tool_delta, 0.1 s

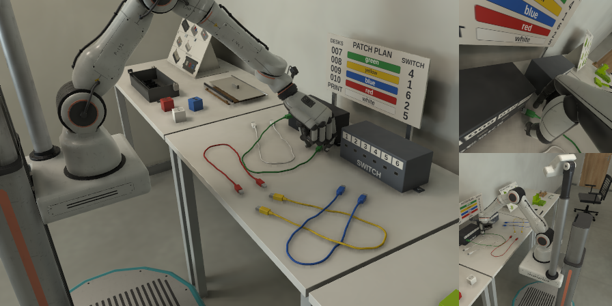R 242 640 1236, 9 99 11, 80 0 -60, 23, tips 22 35 176, 22 98 178, 9 62 104, -14 57 94, -30 55 84. Base. Camera 663, -3 47 88, 100 7 0

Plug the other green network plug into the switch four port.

R500501498500500500501t500500500i500500500m500500500r500499500l500500500 B500500500
